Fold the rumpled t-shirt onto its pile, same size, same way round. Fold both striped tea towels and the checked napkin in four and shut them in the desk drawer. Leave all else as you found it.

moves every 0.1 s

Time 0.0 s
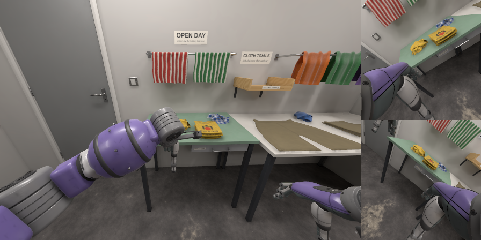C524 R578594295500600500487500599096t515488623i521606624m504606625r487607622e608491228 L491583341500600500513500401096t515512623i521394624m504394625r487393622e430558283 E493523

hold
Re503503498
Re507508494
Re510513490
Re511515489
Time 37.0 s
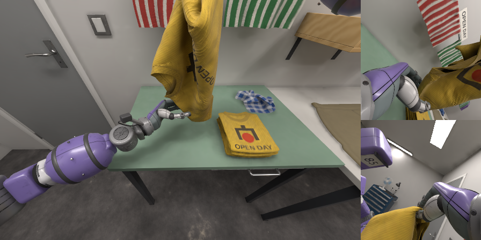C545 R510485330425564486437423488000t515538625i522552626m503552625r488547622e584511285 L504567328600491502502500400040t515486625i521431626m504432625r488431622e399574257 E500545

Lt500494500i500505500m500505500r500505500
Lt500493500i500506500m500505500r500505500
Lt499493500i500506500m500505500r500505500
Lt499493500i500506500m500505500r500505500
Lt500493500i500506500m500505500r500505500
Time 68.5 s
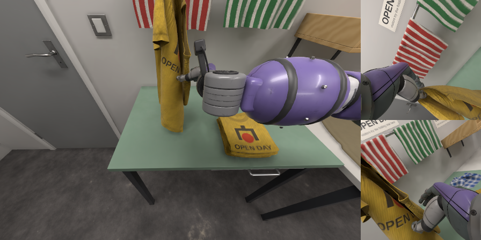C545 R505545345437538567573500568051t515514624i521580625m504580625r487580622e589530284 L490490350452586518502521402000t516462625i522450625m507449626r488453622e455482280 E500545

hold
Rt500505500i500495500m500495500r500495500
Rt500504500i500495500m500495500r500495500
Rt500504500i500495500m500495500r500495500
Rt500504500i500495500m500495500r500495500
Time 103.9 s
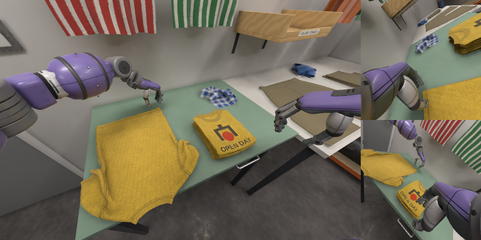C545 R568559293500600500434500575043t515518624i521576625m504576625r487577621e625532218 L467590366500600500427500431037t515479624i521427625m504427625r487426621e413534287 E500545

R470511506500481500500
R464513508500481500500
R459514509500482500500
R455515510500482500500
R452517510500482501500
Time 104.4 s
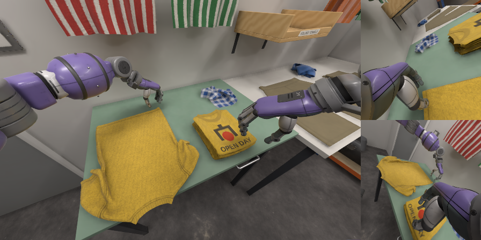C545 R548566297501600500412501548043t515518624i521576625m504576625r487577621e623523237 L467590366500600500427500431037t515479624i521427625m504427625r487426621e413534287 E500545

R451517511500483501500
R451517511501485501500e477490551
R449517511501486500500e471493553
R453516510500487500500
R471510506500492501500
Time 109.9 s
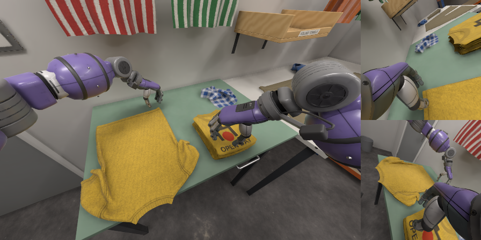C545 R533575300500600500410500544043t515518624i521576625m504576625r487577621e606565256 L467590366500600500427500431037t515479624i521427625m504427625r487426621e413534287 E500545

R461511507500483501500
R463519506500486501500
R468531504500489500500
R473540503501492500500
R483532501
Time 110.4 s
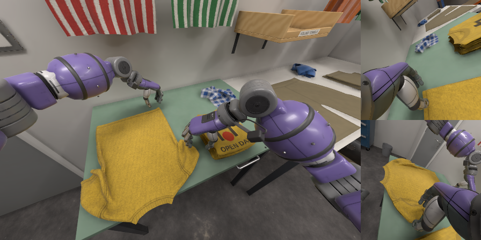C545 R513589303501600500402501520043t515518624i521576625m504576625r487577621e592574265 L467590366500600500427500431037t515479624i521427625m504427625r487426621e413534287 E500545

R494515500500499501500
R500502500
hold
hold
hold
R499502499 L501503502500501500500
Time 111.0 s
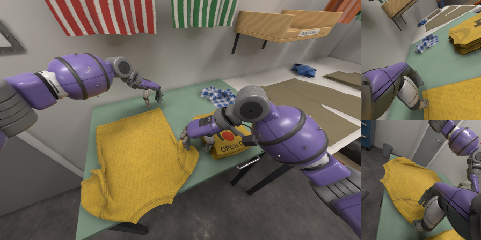C545 R513591303500600500402500520043t515518624i521576625m504576625r487577621e591576264 L467590367500600500427500432037t515479624i521427625m504427625r487426621e413534287 E500545

R497505497500502500500 L503507504500504500500
R495509496500503500500 L505512506500507500500
R495512495500504500500 L506515507500508500500
R496515496500505500500 L505517506500509500500
R497517497500505500500 L503519504500509500500
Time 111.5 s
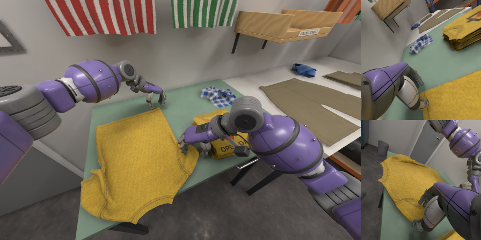C545 R510597301500600500404500527043t515518624i521576625m504576625r487577621e591579262 L469597370501600499418500442037t515479624i521427625m504427625r487426621e420540290 E500545

R498518498 L502519503
R499518499 L501519502500502501500
R500515500 L500515501
R500511500 L500511501
R500506500
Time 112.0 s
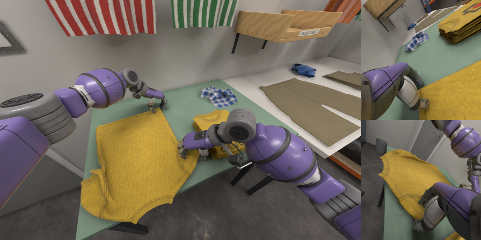C545 R510604301500600500404500528043t515518624i521576625m504575625r487577621e591582258 L470604371500600500417500445038t516480624i521427625m504427625r487426621e425545291 E500545

hold
R500503500m500501501 Lt499499500
hold
Rt500502501i500498501m500499501r500498500 Lt499497500i500502500m500502500r500502500
R499502500t500505501i500496501m500496501r500495500 L498503499t499496500i500504500m500505500r500505500
R498501501i500495500 L497503498i500504500
R497501501t500505500i500493500m500495500r500495500 L497502498t500496500i500504500m500505500r500504500
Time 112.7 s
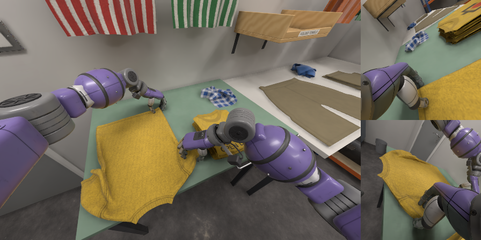C545 R509604301499600500404499528035t515522625i521572626m504572625r487573621e591582258 L469604370500600499417499445031t515477624i521431625m504431625r487431621e424544291 E500545

R497502501t500506500i500493500m500495500r500496500 L497502498t500496500i500504500m500505500r500504500
R497502501i500494500m500495500r500496500 L497502498i500504500r500504500
R498501501t500505499i500493499m500495500r500496500 L497502498t500497500i500504500m500505500r500504500
R498502501t500505499i500493499m500495500r500496500 L497502498t500497500i500504500m500505500r500504500e495498498
R497502501t500505500i500494500m500495500r500496500 L496502498t500497500i500504500m500505500r500504500e495497498
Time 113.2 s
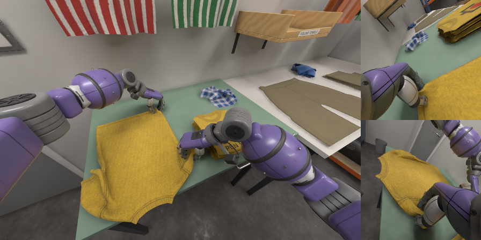C545 R507604302499600500404499528019t516529624i521562625m504564625r487566621e589582259 L468604369500600500417499445018t515471624i521437625m504439625r487437621e422544290 E500545

R497501501i500495500m500496500r500496500 L496502498i500504500m500505500r500504500
R497501501t499503500i500495500m500496500r500496500 L496502498t500498501i500505500m500505500r500504500
Rt499505500i500494500m500496500r500496500 L497502498t500498501i500505500m500505500r500504500
R497501501i500495500m500496501r500496500 L497502498t499498501i500505500m500505500r500505500
R497501501t500505500i500494500m500496501r500496500 L496502498t500497501i500505500m500505500r500505500
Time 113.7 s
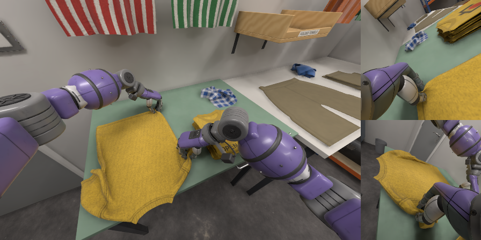C545 R506604302500600500404500528007t515534625i521556626m504558625r487561621e587583260 L467604368500600500417500445006t515466624i521443625m504445625r487442621e420544290 E500545

R497502501t500505500i500494500m500495501r500496500 L496502498t500497500i500505500m500505500r500505500
R497502501t500506500i500494499m500495500r500496500 Lt500496501i500506500m500506500r500505500
Rt500507500i500494499m500494500r500496500 L498503499500500500500t500495500i500507499m500506499r500505500
R499502500t500504499m500494500r500495500 Li500508498r500505500
R499502500m500494499r500495500 Li500506498m500504498r500505500
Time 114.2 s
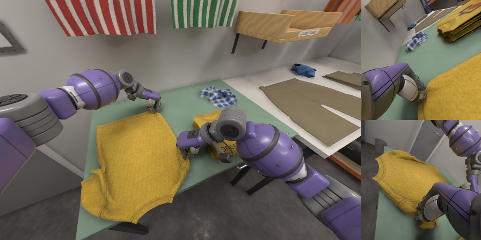C545 R505604302500600500404500528002t515535626i521551626m504552626r487554621e586583261 L466604368500600500417500445000t515463625i522447627m504449627r487450622e419544289 E500545

Rt502520493i499490496m501495497r500492500 Lt501483494i499513495m501507496
Rt503534487i498484493m501493495r500494500 Lt503470487i497519492m501511494
Rt505544479i498479489m501490494 Lt504462480i496524488m501514492
Rm501490494 Li495524489
hold
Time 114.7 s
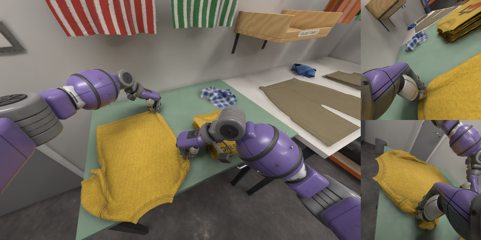C545 R505604302500600500404500528000t515537626i521552626m502551625r487547621e586583261 L466604368500600500417500445000t516462625i523448626m505450626r487453622e419544289 E500545

Ri497476488
hold
hold
R499498500500500499500 L500500500500500499500
R498493500 L499497499501500498500
R496487499501500498500 L497493499501500497500
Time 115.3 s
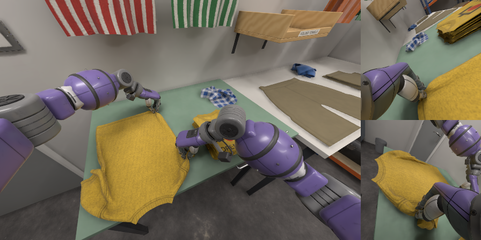C545 R504603302501600500404501528000t516538626i522552626m504551625r487547621e586582262 L466603368501600500417501445000t516462625i522448626m506450626r487453622e418544288 E500545

R495482498 L495488498502500497500
R493481497501500498500 L495486498502500496500
R491483497501500497500 L494487498502500495500
R488484496502500496500 L493489497502500494500
R487485495502500497500 L492491497502500494500
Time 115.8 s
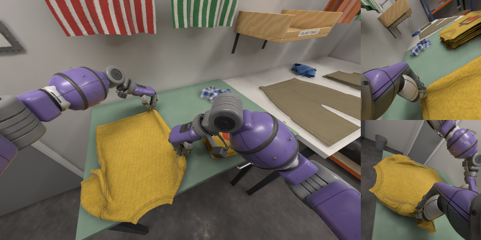C545 R500593300506600503404505528000t516538626i522552626m504551625r487547621e581580269 L463596366510599504417511445000t516462625i522448626m506450626r487453622e412543285 E500545

R486487494501500497500 L490492496502500494500
R485489493501500497500 L490493495503500494500
R483491493501500497500 L489495495503500494500
R483492493501500497500 L489496495502500494500
R487495494501500497500 L491497496501500496500
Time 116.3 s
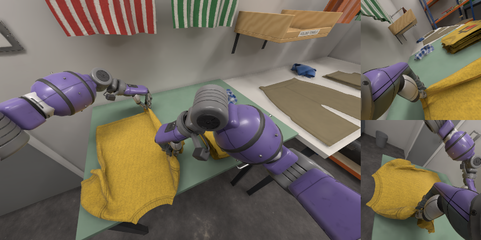C545 R492588297512599505405510528000t516538626i522552626m504551625r487547621e571577276 L457593364521597509419522446000t516462625i522448626m506450626r487453622e405545280 E500545

R491496496 L494498497501500497500
R495498497 L497499499
R498500499
hold
hold
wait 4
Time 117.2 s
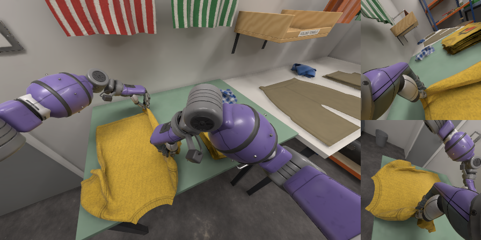C545 R490587296512599505405510529000t516538626i522552626m504551625r487547621e568577278 L456593364522597509419524446000t516462625i522448626m506450626r487453622e403546279 E500545

Re508487507
Re517474512
Re520466514
R500500500500500500500e518465513
Re516464511 Le499496500
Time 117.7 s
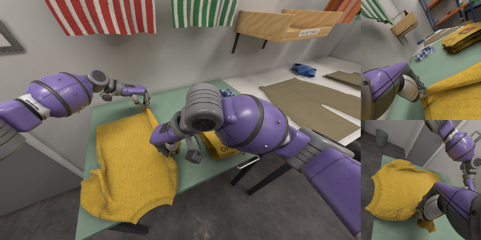C545 R490587296513599506405511529000t516538626i522552626m504551625r487547621e576564283 L456593364522597509419524446000t516462625i522448626m506450626r487453622e403546279 E500545

Re514463510
Re512463508
Re507475505
L500500500
hold
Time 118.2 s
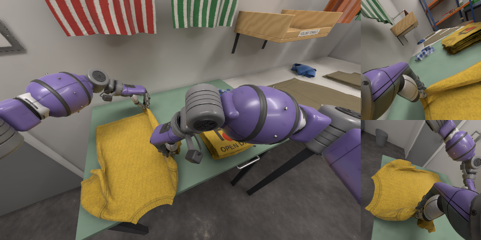C545 R490587296513599506405511529000t516538626i522552626m504551625r487547621e580550287 L456593364522597509419524446000t516462625i522448626m506450626r487453622e403545279 E500545

R500499500
hold
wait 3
R496500498500500499500 L497500499501500498500
R491501496501500498500 L493501497502500497500
R486503494502500496500 L489503495502500494500
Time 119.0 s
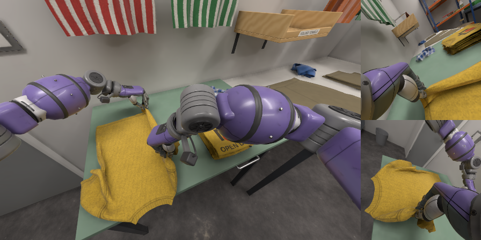C545 R487587295515599506405512529000t516538626i522552626m504551625r487547621e578550288 L454593363525596511420527446000t516462625i522448626m506450626r487453622e402546277 E500545

R483504492502500495500 L488503494503500492500
R482506491502500495500 L487505493503500491500
R482507492502500495500 L487506493504500492500
R484510493503500495500 L488508494504500492500
R485512493503500494500 L489509495504500492500
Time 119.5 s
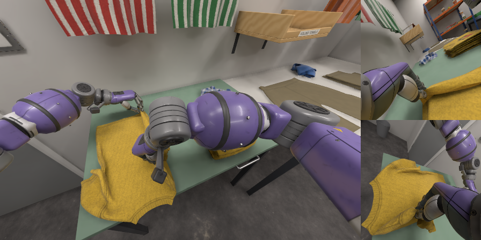C545 R480591292523597510406519529000t516538626i522552626m504551625r487547621e565550292 L449595360538591517425541448000t516462625i522448626m506450626r487453622e397553271 E500545

R487515493502500494500 L489511495503500492500
R488516494502500495500 L490512496503500493500
R491515496502500496500 L493511497502500494500
R495511497 L496509498501500496500
R498506498501500499500
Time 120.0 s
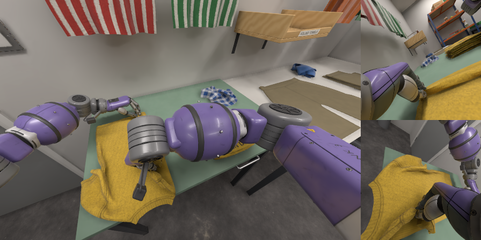C545 R475598289531594513408526530000t516538626i522552626m504551625r487547621e555553293 L445600358548585521430552451000t516462625i522448626m506450626r487453622e397559268 E500545

hold
hold
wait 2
R499500500t503535483i497479491m501492496r500503501 L499500499t503467484i497520491m499511494r500497500
R499500501499500501500t501514493i499499498m500505499r500508500 L499500499500500501500t500486494i498504498m498498498r500492500
R499500501t499488499i499516500m500515500r498527502 L498500499500500502500t499509499i499486500m498486500r498476502
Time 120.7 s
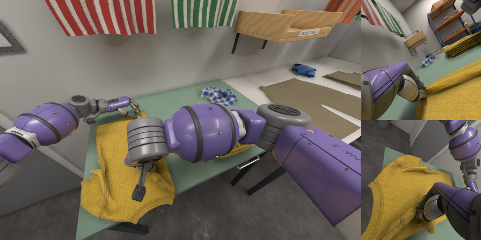C545 R474598289531594513408526530000t515538625i521553626m504552625r487550622e554553293 L445601358548585521430552451000t516461625i521447626m506449626r487451621e397559267 E500545

R499499500t499478500i499521500m500520501r499529501 L498500499t499518500i500481500m498482500r499477500
R498499500500500501500t499474500i499520499m501517500r501520500 L498500499499500501500t499522500i500481499m499484499r501484500
Rt500485500i500513499m501513500r502508498 L498500499499500501500t499514500m500487499r502492499
R499500500499500501500t500496499i500505499 L498500500499500502500t500505500i500496499m500493500
R499500500499500501500t500501500m500503500 L498501499
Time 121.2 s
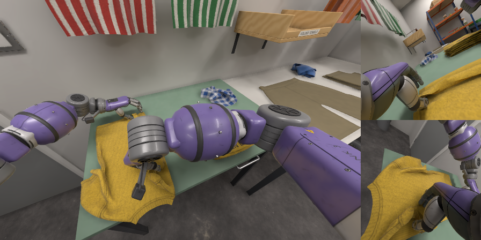C545 R473598289529595512408524530045t515516624i521576625m504576625r488577622e554553293 L444601358545587520428549450037t515478624i521427625m504427625r488426622e396558267 E500545

R499500501499500502500 L498500499499500502500t500502501
R499500501 L498500499
R499500500 L498500499t500503500
R498500500500500501500e500497501 L498501499500500501500
hold
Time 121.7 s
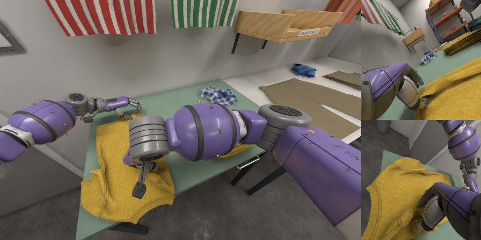C545 R472598289527596512407523530044t515517624i521576625m504576625r488577621e555553293 L443601357544588519428547450037t515479624i521427625m504426626r488426622e396558267 E500545

Lt499503500
Lt499503501
hold
R500499500 L499499500499500501500
R500493500499500502500 L498495499499500503500
R499485501498500504500 L497488499498500504500t499503500
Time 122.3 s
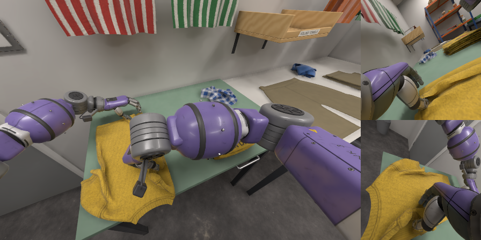C545 R472596289525596511407521530044t515517624i521576625m504576625r488577621e556553293 L442599357541590518426544449039t515481625i521427625m504426626r488426622e395556267 E500545

R497475500497500507500 L495480497497500507500t500501500e491478500
R495471500496499509500 L493476495496500510500t500499499
R493476499496496508500 L489479494496500510500
R491485498496493506500 L487487493496501509500t500498500
R487491496497490505500 L485492492496502508500
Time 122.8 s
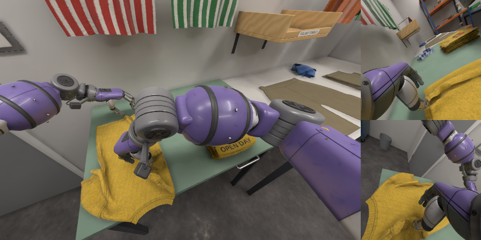C545 R468585288512599505403510522044t515517624i521576625m504576625r488577621e559550293 L436590354526596511420528447038t515480624i521427625m504426626r488426622e391546266 E500545

R485494494498488503500 L483494491497502507500
R483496493498487502500 L481495490497502507500
R480496492498486503500 L479496488497502507500
R478497491498486503500 L477496488497502507500
R476498490498486502500 L477497488497502506500
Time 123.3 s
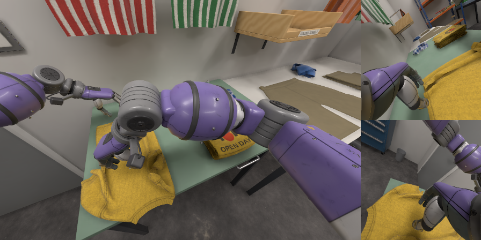C545 R458583284506600504400506497044t515517624i521576625m504576625r488577621e552551294 L425588348514599506415515449038t515479625i521427625m504426626r488426622e387542263 E500545

R473498488497486502500 L474497487497502507500
R472498487497486503500 L472498486498502507500
R470498486498487503500 L471498485498502507500
R470499486499488503500e473493500 L472499485497502506500e493492491
R475500488499490502500e480484502 L476499488498502505500
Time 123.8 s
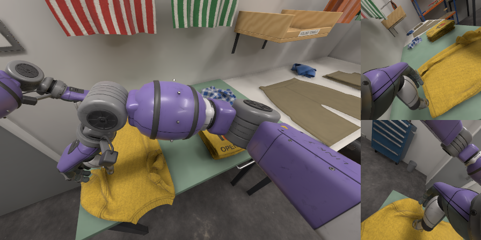C545 R442582277501600501404501473044t515517624i521576625m504576625r488577621e537550294 L410587340502600501413502451038t515479625i521427625m504426626r488426622e384538258 E500545

R483500492499493501500e486484502 L483500491499501503500
R491500496499496501500e494490501 L492500495
Re498498500 L497500498499500501500
hold
hold
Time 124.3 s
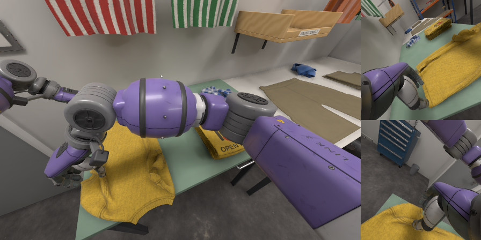C545 R439582275500600500405500468044t515517624i521576625m504576625r488577621e533546294 L406587338500600500412500452038t515479625i521427625m504426626r488426622e382537256 E500545

R497502500t500503500i500498500m500497500r500497500 L500501500500501500500t500497500i500502500m500504500r500503500
R492505499t500505500i500495500m500495500r500495500e494494500 L499503499t500496499i500501500m500502499r500504500
R486508498500499500500t500505500e488496498 L498505498500501500500t501486497i500507499m500504499
R483510497t500505500i500495500m500495500r500495500 L498507498500501500500t500499500i500500501m500501500
R483513497500498500500i500498500m500499500 L498509498500501500500t501492498i500504499m500503499
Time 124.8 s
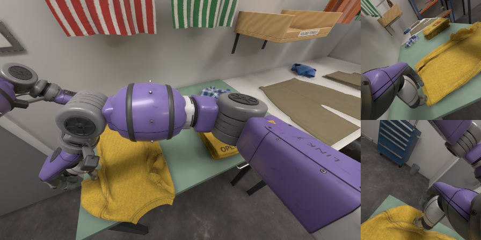C545 R434585274500600500406500467034t515522624i521571625m504571625r488572621e529546293 L406589337500600500412500453025t515470623i521431625m504430625r488430622e383537256 E500545

R483514498t501513497i500493499m500496499 L498511497500502500500t500505501i500499500m500501500
R485515498500498500500t500502500i500499500m500499500 L498512497500502500500t500504501
R487517498t501509498i500495499m500496499 L498513498500502500500i500499501m500499501
R490519499500499500500t500494502i500502501m500501501 L498515499
R492521500501499501500t500495501 L498516499500501500500
